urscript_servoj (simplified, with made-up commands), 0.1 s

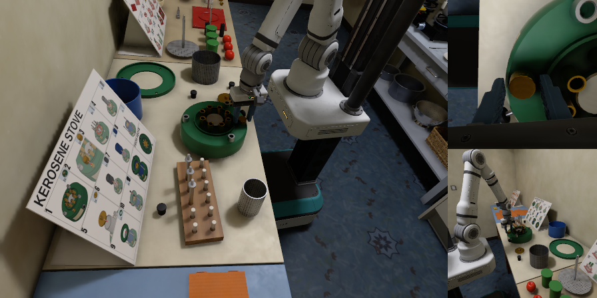R joints -29 16 136 0 28 115, 369 168 86, 0 0 -100, 100 7 0, 39. Torso joints 474. Base. Camera 683 846 722, -25 -63 -73, -96 23 13
servoj([-0.4985, 0.2747, 2.3814, -0.0008, 0.4842, 1.9995])
rq_move(165)
set_torso([0.474])
set_base([0.000, 0.000, 0.0000])

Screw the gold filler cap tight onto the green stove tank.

servoj([-0.4981, 0.2729, 2.3805, 0.0004, 0.4869, 1.4918])
